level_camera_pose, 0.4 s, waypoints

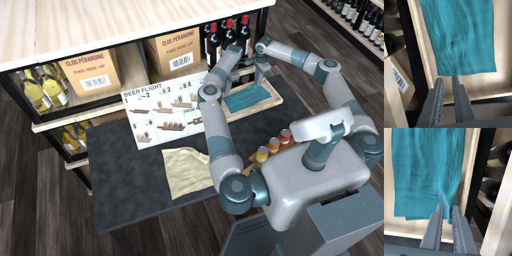R 306 1162 1190, -1 100 0, -37 0 93, 16. L 114 1133 1099, -13 99 -5, 37 0 -93, 16. Base. Camera 1205, -5 80 60, 100 7 0
R577790548499600500463500593016 L528783525487599495537500407016 B500500500

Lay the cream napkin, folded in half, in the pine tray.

R574769542500600501462499593056 L525764511488599495537500407058
